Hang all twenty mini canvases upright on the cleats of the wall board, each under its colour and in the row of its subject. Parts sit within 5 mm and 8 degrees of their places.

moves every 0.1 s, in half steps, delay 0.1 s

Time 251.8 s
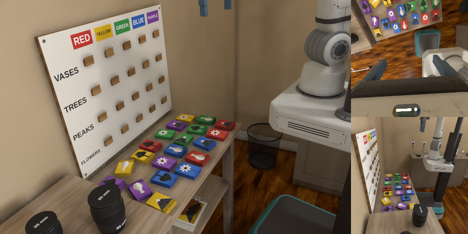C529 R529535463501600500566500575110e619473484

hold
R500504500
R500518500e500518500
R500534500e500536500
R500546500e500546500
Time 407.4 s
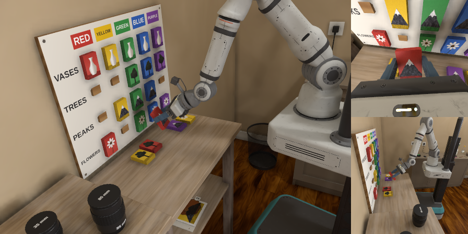C529 R468632489418551526530498596055e558519479

R407464449514508533500
R408464451514510533500
R411466455511512534500
R414468457511516534500
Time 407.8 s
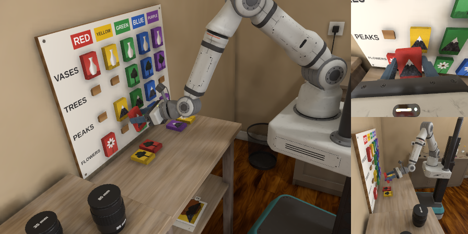C529 R448625479411527536536495593055e549530469

R419470461509518533500
R434476470505514527500
R454484486502510521500
R477490496501506512500
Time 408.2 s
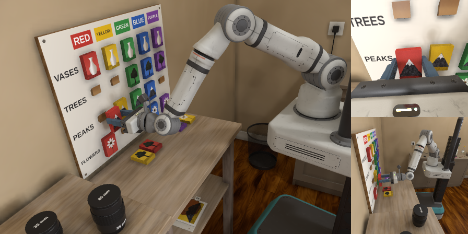C529 R431619470412505548548499588055e540545460

R492496499
hold
hold
R485500509
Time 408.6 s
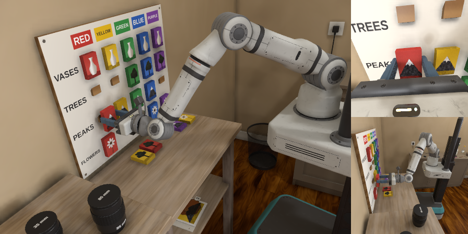C529 R428618470413500550550501587055e538549459

R470500517
R469502521
R477506516
R488516508
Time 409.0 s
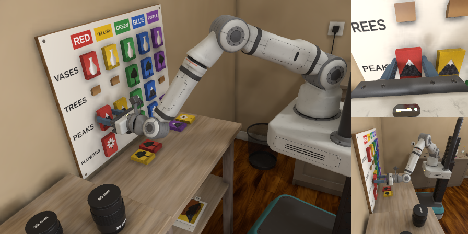C529 R423618473413500550550501587055e536551461

R492524503
R497516501
R500506500
hold
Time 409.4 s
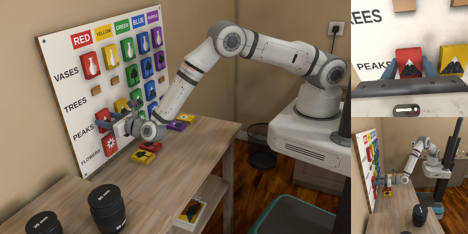C529 R421622474413500550550501587055e535555462

hold
R501500498500500500517
hold
hold
hold
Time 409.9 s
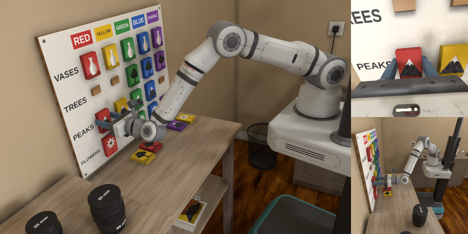C529 R421622474413500550550501587056e534555462

hold
hold
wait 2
R524500487492500488500
R545504474486498478492
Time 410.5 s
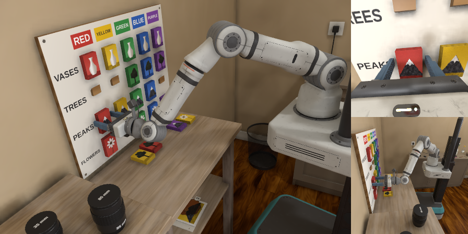C529 R421622474413500550550501587072e534555462

R548504476483490475500
R534516489480482476500
R525522503476480476500
R525524507476480476500
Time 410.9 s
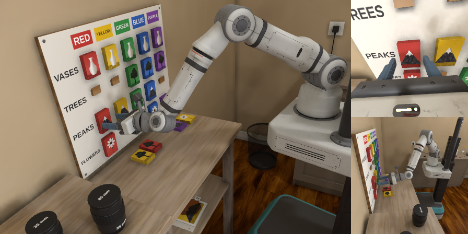C529 R430623469412520542544503590064e541542462

R525526512476482476500
R524530515474486475500
R520530518475488473500
R522530519475488473500
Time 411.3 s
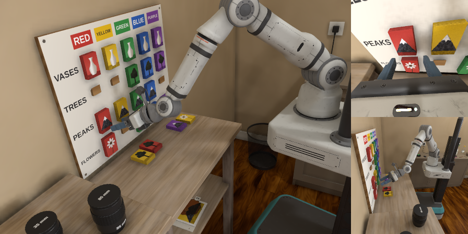C529 R435629471413542525534513593064e545534469

R523530522476490471500
R523530522476492471500
R521530523477494470500
R522532523477496468500
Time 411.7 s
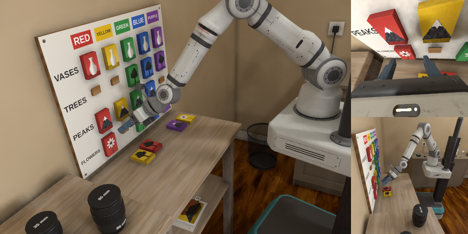C529 R439635475421560512531522593064e548530477

R523532526480496467500
R523532526483496466500
R523534526485498465500
R524534529489500462500
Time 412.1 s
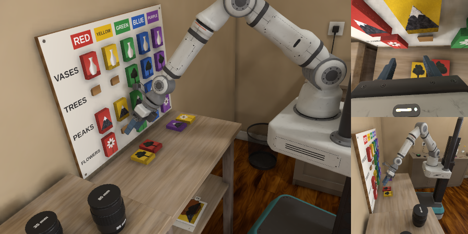C529 R445642481439580497534530589064e547530484

R524532529491502461500
R526532529495504463500
R524532529500504462500
R523532530502504461500
